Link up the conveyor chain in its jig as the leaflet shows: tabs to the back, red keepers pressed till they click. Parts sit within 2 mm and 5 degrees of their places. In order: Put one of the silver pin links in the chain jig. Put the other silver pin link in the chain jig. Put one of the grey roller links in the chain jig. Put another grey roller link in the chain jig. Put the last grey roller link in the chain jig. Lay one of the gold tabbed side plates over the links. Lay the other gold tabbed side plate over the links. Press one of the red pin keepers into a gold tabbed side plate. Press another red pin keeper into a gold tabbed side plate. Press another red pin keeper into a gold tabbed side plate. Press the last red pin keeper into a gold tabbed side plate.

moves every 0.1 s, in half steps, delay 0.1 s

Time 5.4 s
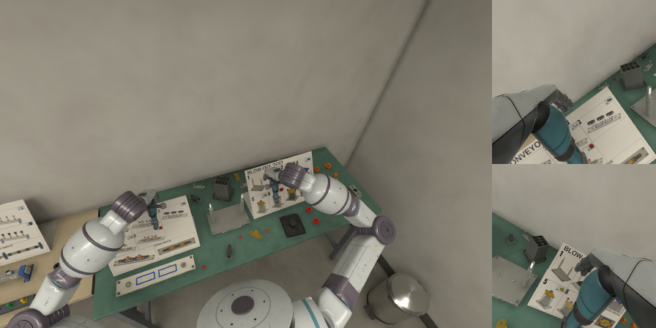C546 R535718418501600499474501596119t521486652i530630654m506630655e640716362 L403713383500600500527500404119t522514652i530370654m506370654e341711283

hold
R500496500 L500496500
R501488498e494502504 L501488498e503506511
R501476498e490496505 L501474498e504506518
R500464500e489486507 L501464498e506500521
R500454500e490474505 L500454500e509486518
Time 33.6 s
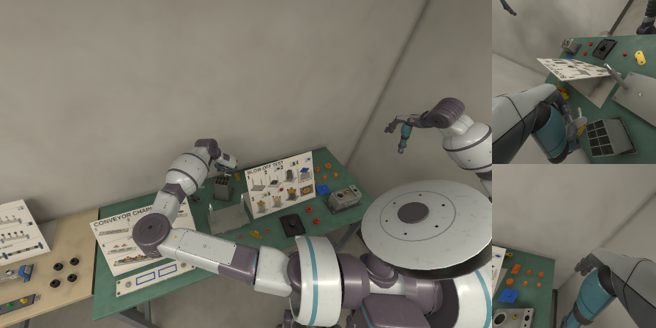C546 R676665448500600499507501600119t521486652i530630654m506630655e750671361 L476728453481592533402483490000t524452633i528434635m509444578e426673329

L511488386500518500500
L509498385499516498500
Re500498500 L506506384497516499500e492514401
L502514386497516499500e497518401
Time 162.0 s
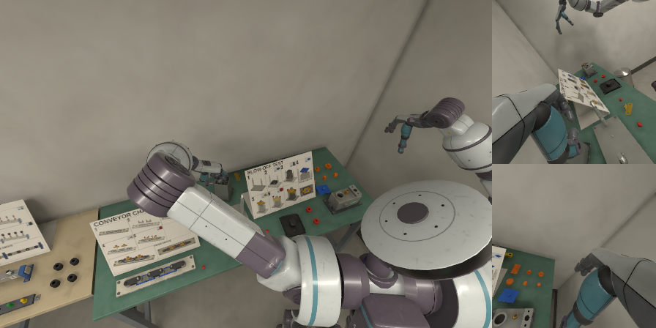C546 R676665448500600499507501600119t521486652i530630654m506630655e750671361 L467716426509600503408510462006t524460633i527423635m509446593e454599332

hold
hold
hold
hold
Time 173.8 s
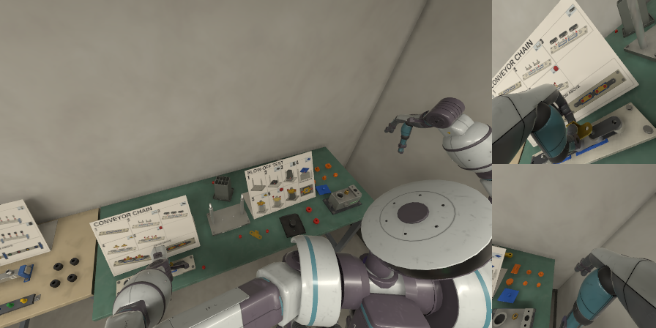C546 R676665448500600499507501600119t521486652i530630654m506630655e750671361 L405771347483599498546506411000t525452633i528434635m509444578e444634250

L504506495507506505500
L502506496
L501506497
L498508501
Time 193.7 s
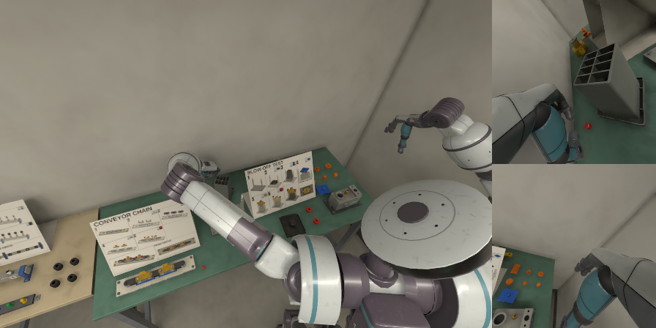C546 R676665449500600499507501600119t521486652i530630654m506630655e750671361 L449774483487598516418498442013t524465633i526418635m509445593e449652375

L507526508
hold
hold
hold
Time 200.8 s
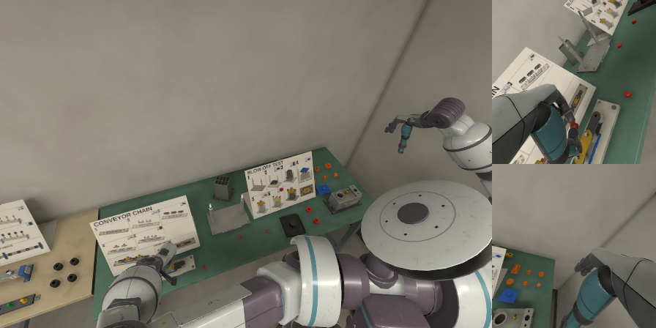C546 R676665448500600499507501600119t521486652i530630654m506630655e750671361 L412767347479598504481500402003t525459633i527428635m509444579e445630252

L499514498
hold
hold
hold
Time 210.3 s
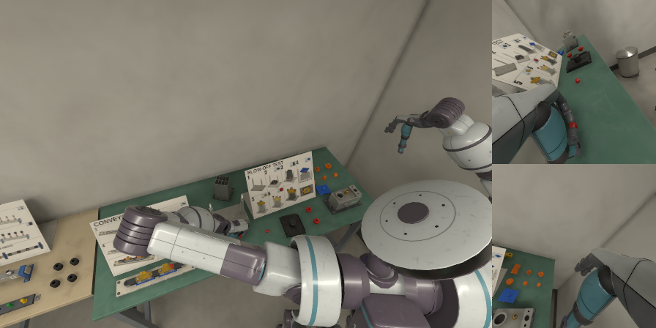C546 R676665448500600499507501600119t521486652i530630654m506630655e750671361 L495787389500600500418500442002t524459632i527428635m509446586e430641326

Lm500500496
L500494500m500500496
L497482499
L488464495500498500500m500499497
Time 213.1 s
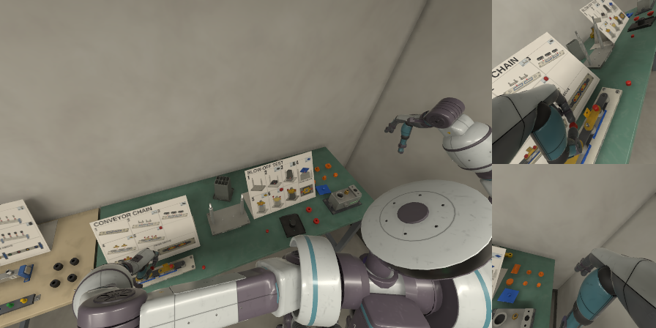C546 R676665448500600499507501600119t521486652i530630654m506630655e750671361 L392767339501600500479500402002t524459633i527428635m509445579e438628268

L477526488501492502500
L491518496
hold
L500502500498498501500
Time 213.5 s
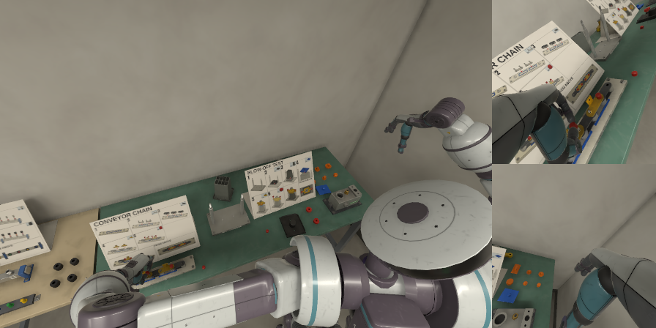C546 R676665448500600499507501600119t521486652i530630654m506630655e750671361 L389771337500600501482501402002t524459633i527428635m509445579e437632268

hold
hold
hold
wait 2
L501502502
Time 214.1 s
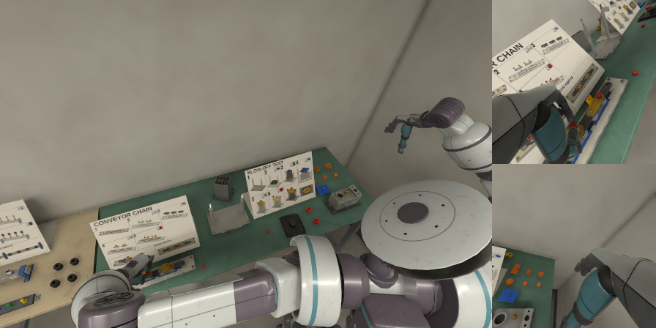C546 R676665448500600499507501600119t521486652i530630654m506630655e750671361 L389771337500600500483500401002t524459633i527428635m509445579e437631268

L502502503503500501500
L502506503
L501510502
L500512500
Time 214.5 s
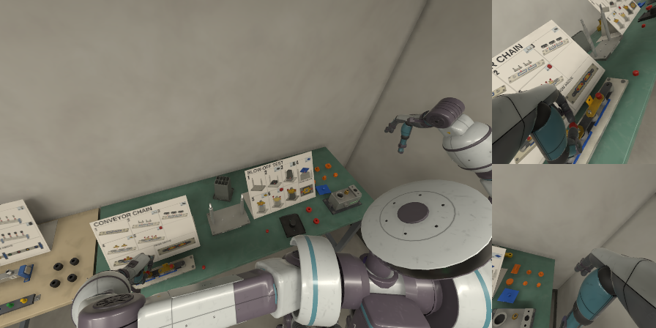C546 R676665448500600499507501600119t521486652i530630654m506630655e750671361 L389772338500600501483501401002t524459633i527428635m509445579e437632267

L500512500
L500510500
L500510500
L500510500
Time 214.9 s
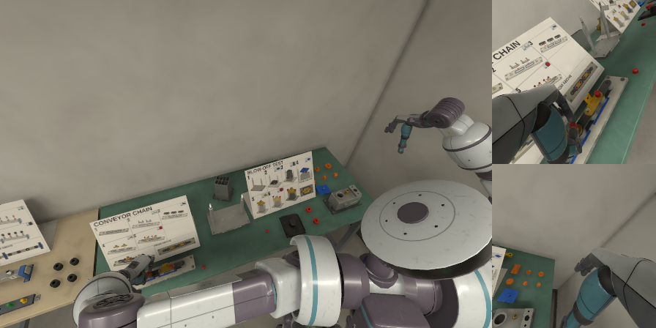C546 R676665448500600499507501600119t521486652i530630654m506630655e750671361 L389774338500600501483501401002t524459633i527428635m509445579e436634268

L500512500
L500510500
L500500500
hold
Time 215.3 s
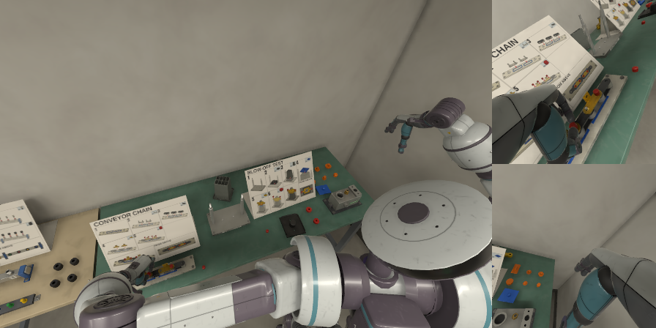C546 R676665448500600499507501600119t521486652i530630654m506630655e750671361 L389776338500600501483501401002t524459633i527428635m509445579e436635268

hold
hold
hold
hold
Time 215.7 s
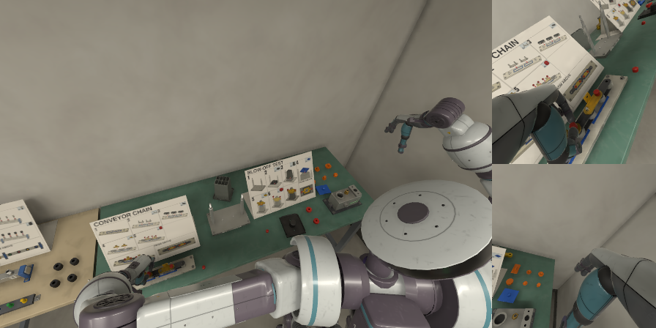C546 R676665448500600499507501600119t521486652i530630654m506630655e750671361 L389775338500600501483501401002t524459633i527428635m509445579e436635268

L500506500
L500510500t502492497i501508497m500499500
L500512500t502490496i501510496
L500510500
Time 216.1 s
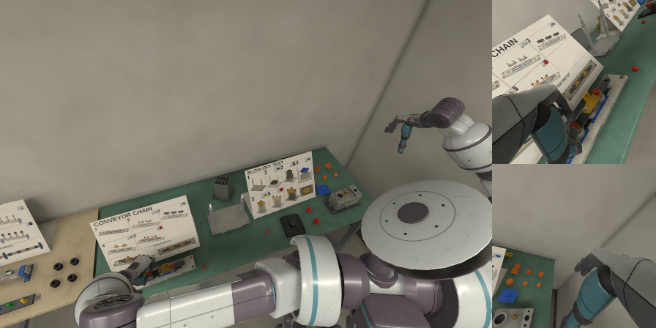C546 R676665448500600499507501600119t521486652i530630654m506630655e750671361 L389776338500600501483501401002t525459633i527429635m509445579e435636268

L500512500t502489496
L498514501
hold
hold
hold
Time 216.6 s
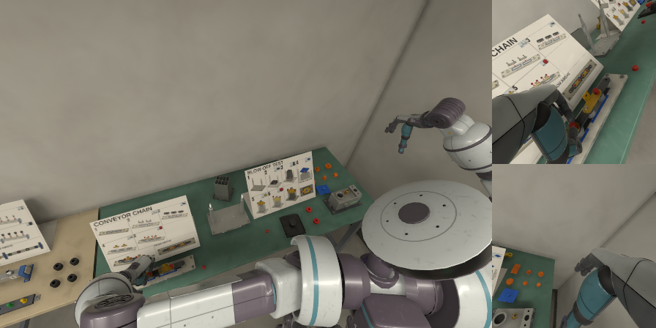C546 R677665448500600499507501600119t521486652i530630654m506630655e750671361 L389777338500600501483501401002t525459632i527429635m509444579e435636268

L500508500t503484493i503514493
L500504500t502487495i502512495
Lt501496498i501504498
L501504502t499501500i499500500
Lt500501500i500499500
Lt500501500
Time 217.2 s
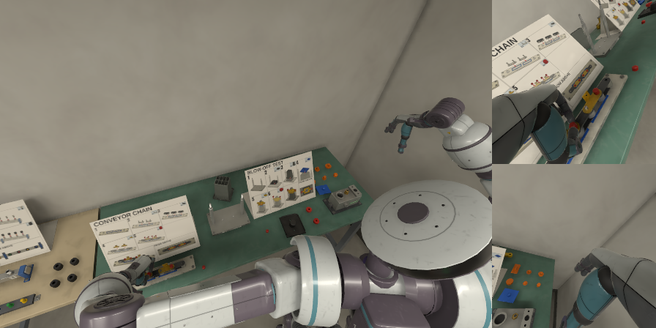C546 R676665448500600499507501600119t521486652i530630654m506630655e750671361 L389776338500600501483501401003t525460632i527428635m509444579e435636268

Lt500501500i500499500
Lt500503500i499496500
Lt500505500i499494500
hold
Lt501504500i500498500
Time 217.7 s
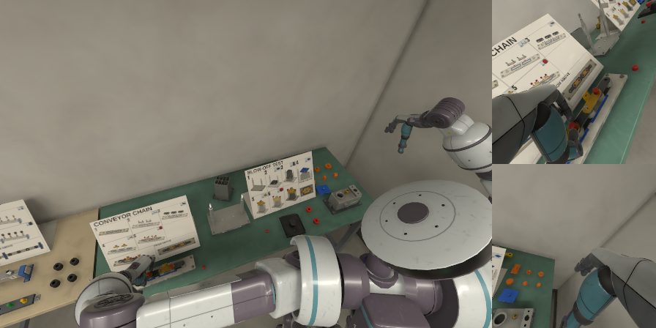C546 R676665448500600499507501600119t521486652i530630654m506630655e750671361 L389777338500600501483501401010t524464632i526423634m509444579e435636268

L500498500t501503501
L500490500i500501500
L500480500t500500501m500500501
L500472500t499498500i499498500m500501506
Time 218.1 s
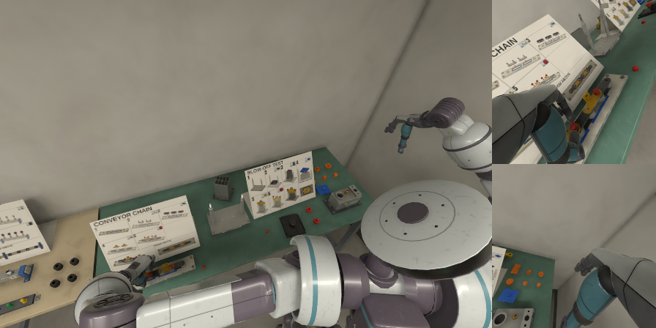C546 R676665448500600499507501600119t521486652i530630654m506630655e750671361 L389776338500600501483501401013t525467633i526423634m509444579e436636268

L504466500t499496500i500498501m500500507
L520466503t499497500m500500507
L542468506t499500500i500497500m500500507
L569476512m500501506
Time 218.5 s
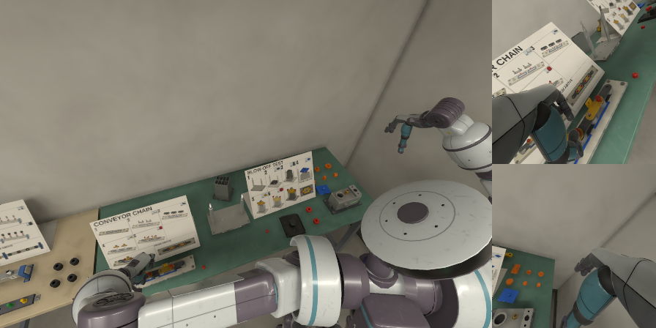C546 R676665448500600499507501600119t521486652i530630654m506630655e750671361 L393769339499600501483501401011t524464633i526420635m509445588e439628267

L587482515501502497500t500502500m500501505
L597490517e521478477
L598496518
L596498519
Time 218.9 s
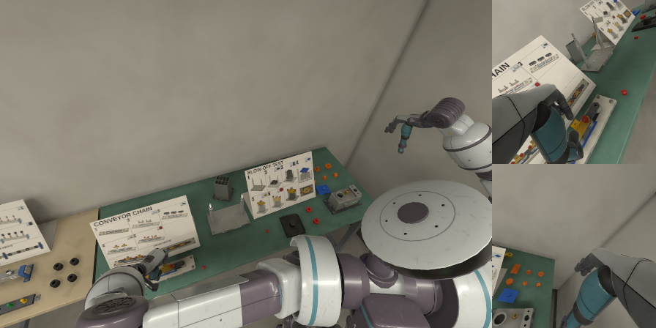C546 R676665448500600499507501600119t521486652i530630654m506630655e750671361 L409766342500600501483501402013t524465633i526418635m509446592e442624264

L596500519501502497500
L596504519
L596510519
L593522519500500500500
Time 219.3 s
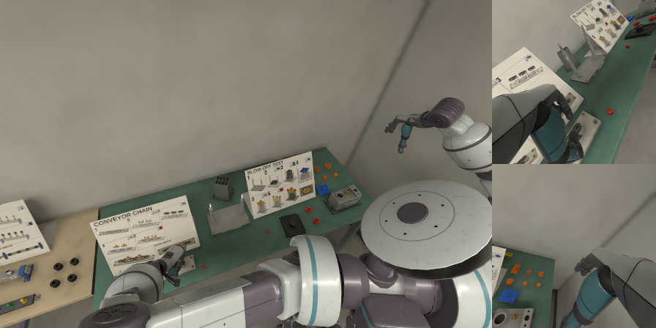C546 R676665448500600499507501600119t521486652i530630654m506630655e750671361 L431767346501600501482501402013t524465633i526418635m509446592e445621260

L587532515498500501500
L570540511
L551540505498498501500
L530532504
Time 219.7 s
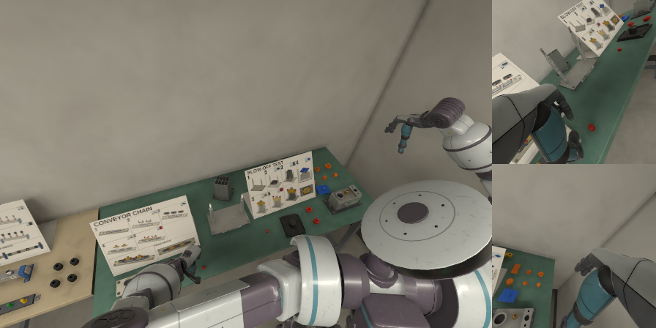C546 R676665448500600499507501600119t521486652i530630654m506630655e750671361 L446774348500600500483500402013t524465633i526418635m509446592e442628259

L514522501
L504512500
hold
L500500500
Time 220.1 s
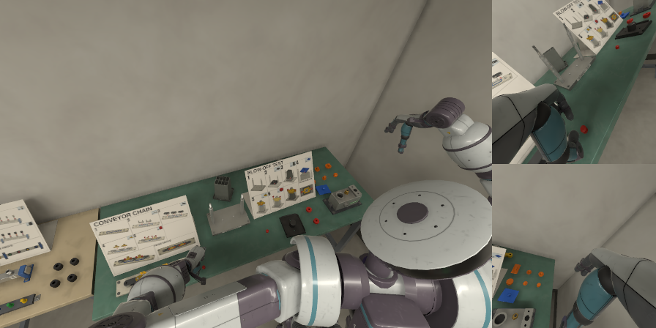C546 R676665448500600499507501600119t521486652i530630654m506630655e750671361 L448778349500600500483500401013t524465633i526418635m509446592e441632258

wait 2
L510516497
L517532497
L515542498
L506538499
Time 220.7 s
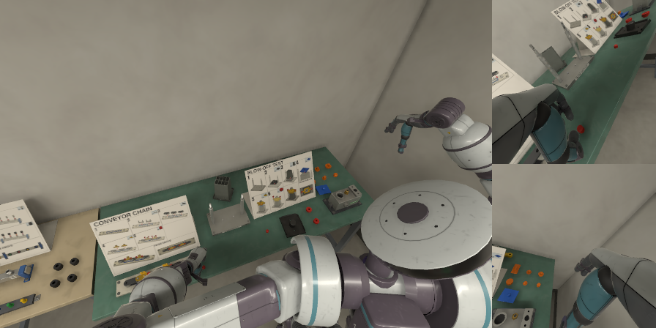C546 R676665448500600499507501600119t521486652i530630654m506630655e750671361 L449781348500600500483500401013t524465633i526418635m509446592e440635257

L500528500
L498516501
L500506500
hold
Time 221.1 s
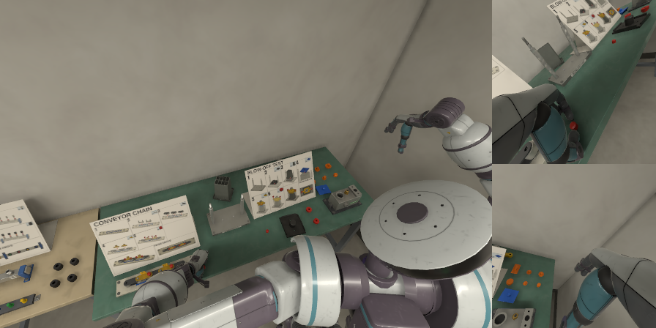C546 R676665448500600499507501600119t521486652i530630654m506630655e750671361 L450787348500600500483500401013t524465633i526418635m509446592e438642257

hold
Lt500497500i500503500
Lt500495500i500504500
hold
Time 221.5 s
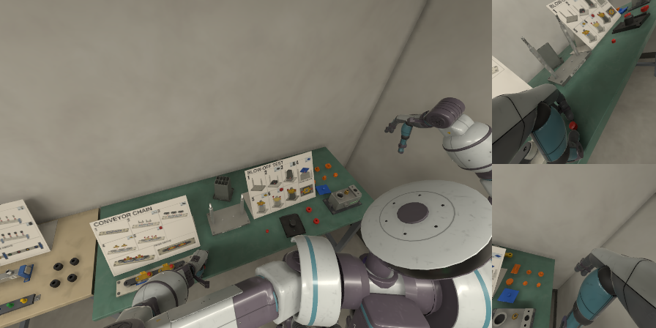C546 R676665448500600499507501600119t521486652i530630654m506630655e750671361 L450787348500600500483500401011t524464633i526420635m509446592e438641257

Li500504500
Li501504501
Li501504500
Lt500498500i501504500
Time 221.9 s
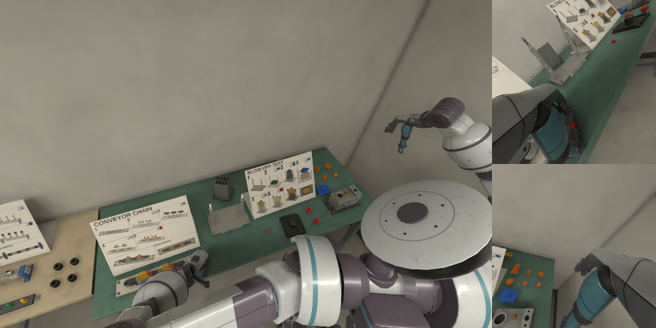C546 R676665448500600499507501600119t521486652i530630654m506630655e750671361 L450787348500600500483500401005t524460633i527425635m509446592e438641257

Lt500497500i500505500
Lt500500499i500501500
Lt500498499i500502499m500500499
Lt501496498i501503498m500501496
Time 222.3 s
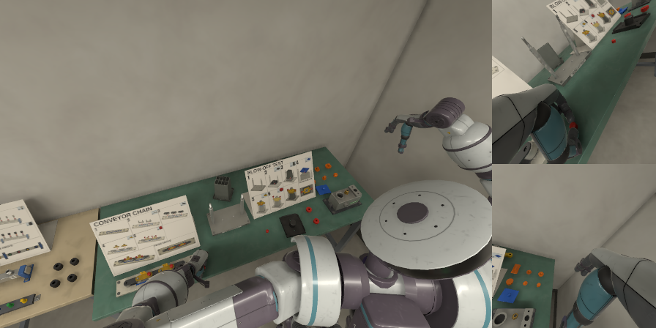C546 R676665448500600499507501600119t521486652i530630654m506630655e750671361 L450787348500600500483500401004t524460633i527427635m509446592e438641257

Li501504497
Lt501494498i501505498m500500496
Lm500500496
Lm500500496
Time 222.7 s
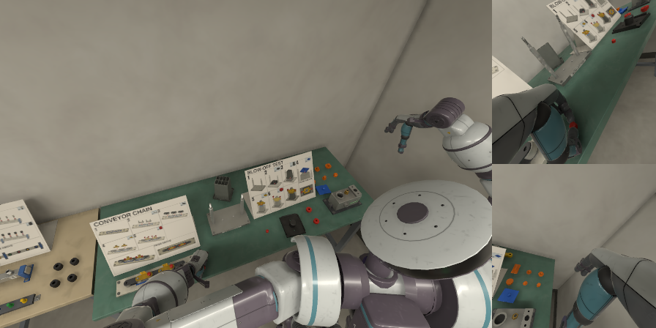C546 R676665448500600499507501600119t521486652i530630654m506630655e750671361 L450787348500600500483500401002t524459633i527428635m509446588e438641257

Lm500500496
Lm500500496
L500498500
L498486501500496500500m500500496
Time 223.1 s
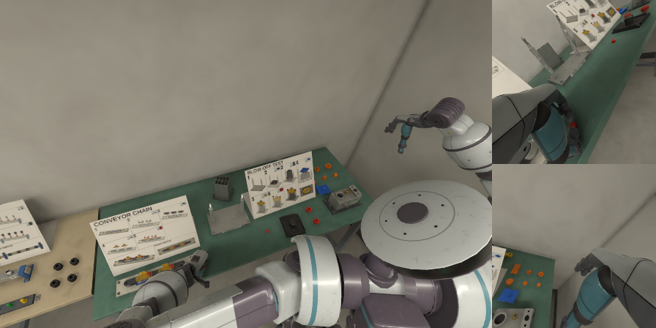C546 R676665448500600499507501600119t521486652i530630654m506630655e750671361 L450787348500600500483500401002t524459633i527427635m509446582e438641257

L496472500500492500500
L485452497500484500500
L473440492500476500500m500498499
L451430491500468500500
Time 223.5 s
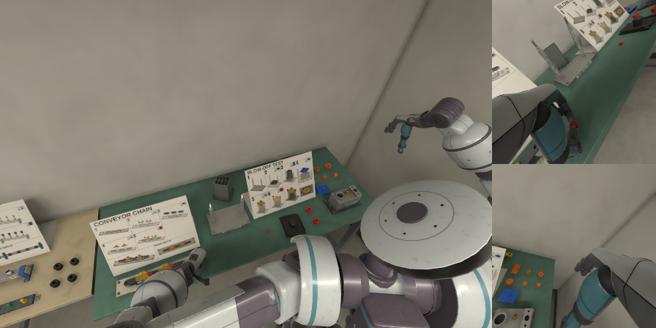C546 R676665448500600499507501600119t521486652i530630654m506630655e750671361 L447778348500600500493500400002t524459633i527427635m509446579e442634254

L429428487500462500500
L410434487500460500500
L398446486500460500500
L391462486501460502500
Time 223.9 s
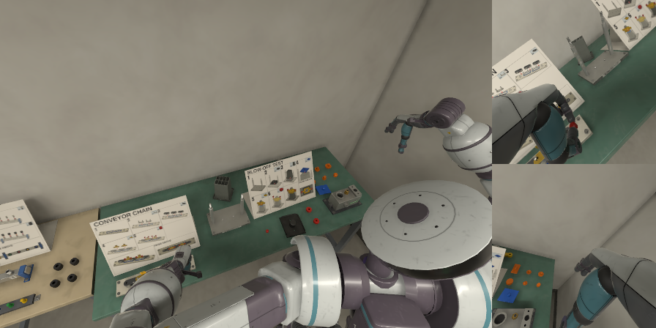C546 R676665448500600499507501600119t521486652i530630654m506630655e750671361 L431765345500600500520500402003t524459633i527427635m509444579e449622251

L390476484501460502500
L394496484501460502500
L402514484500460500500
L423532490500466500500
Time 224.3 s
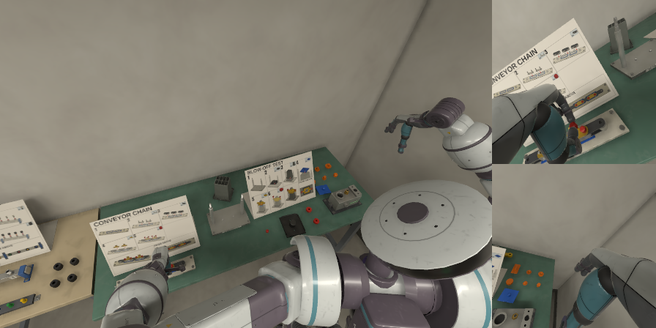C546 R676665448500600499507501600119t521486652i530630654m506630655e750671361 L409762342500600500547500411003t524459633i527427635m509444579e449622251

L443540493499474503500e478548494
L469538497499486503500e481546490
L486528499499494503500e488534491
L498516501
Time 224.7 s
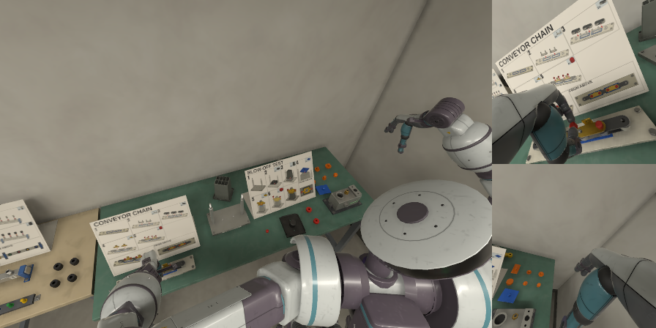C546 R676665448500600499507501600119t521486652i530630654m506630655e750671361 L401769341500600500557500418003t524459633i527427635m509444579e445630251

hold
hold
hold
hold
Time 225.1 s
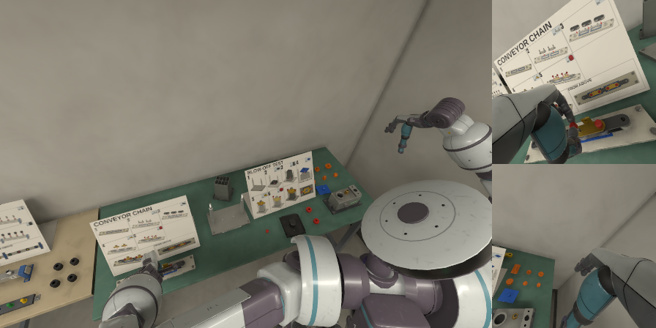C546 R676665448500600499507501600119t521486652i530630654m506630655e750671361 L401770341500600500557500418003t524459633i527427635m509444579e445631250

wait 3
L500502500
L500506500503500501500
L500510500
L500512500
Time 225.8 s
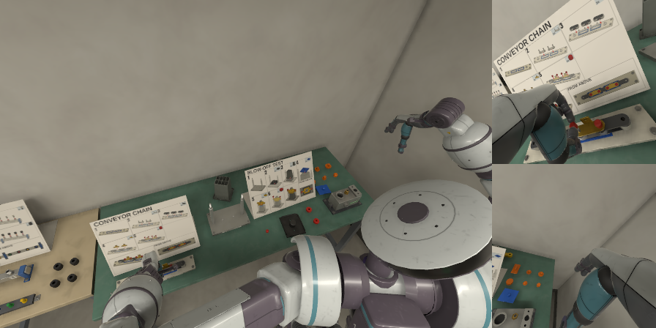C546 R676665448500600499507501600119t521486652i530630654m506630655e750671361 L401771341499600501557501418003t524459633i527427635m509444579e445632249

L500514500
L500512500
L499510503
L500510500
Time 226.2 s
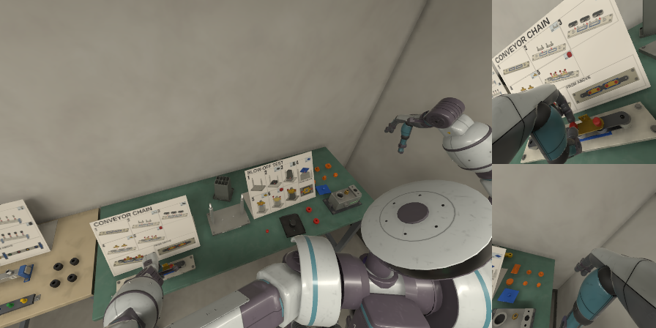C546 R676665448500600499507501600119t521486652i530630654m506630655e750671361 L401774341499600501557501418003t524459633i527427635m509444579e445636248

L500512500
L500512500
L501510502
hold
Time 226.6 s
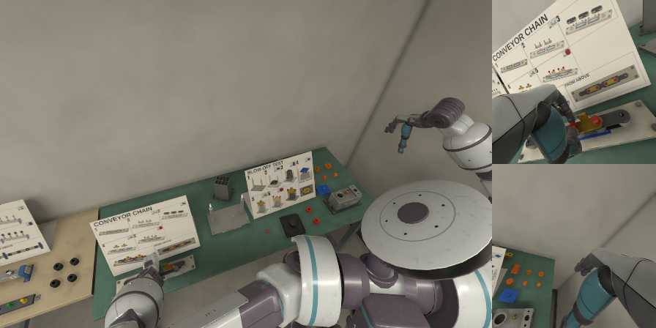C546 R676665448500600499507501600119t521486652i530630654m506630655e750671361 L401776341499600501557501418003t524459633i527428635m509444579e444638247

hold
hold
L500504500
L500508500t501492497i501508496
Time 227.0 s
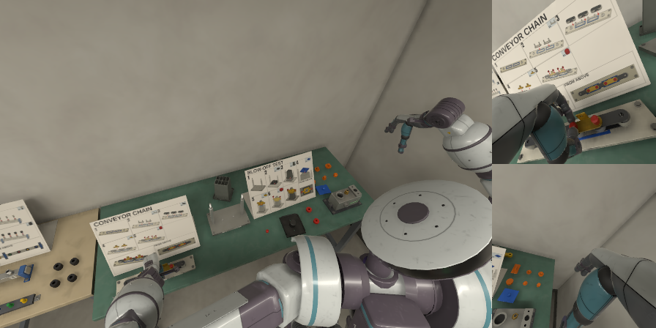C546 R676665448500600499507501600119t521486652i530630654m506630655e750671361 L401776341499600501557501418003t524459633i527428635m509444579e444639247

L500510500t502490496i502510495
L498510501
L500512500
L500514500
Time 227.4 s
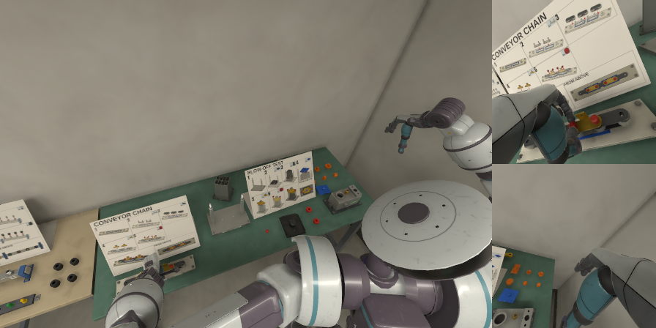C546 R676665448500600499507501600119t521486652i530630654m506630655e750671361 L401777341499600501557502418002t524458632i528428634m509444579e444640247

Li501510496m500500499
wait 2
L500508500t502485494i502514493
L500506500t502488496i502512495
Lt501496498i501504498
Lt500501500i501500500
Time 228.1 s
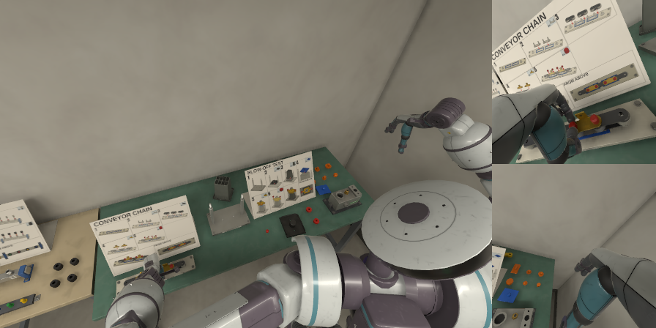C546 R676665448500600499507501600119t521486652i530630654m506630655e750671361 L401777341499600501557502418002t524458632i528428634m509444578e444639247

L500506500i500499500
Lt500501500
Lt500501500i499498500
Lt500503500i499496500
Lt501504501i499495501
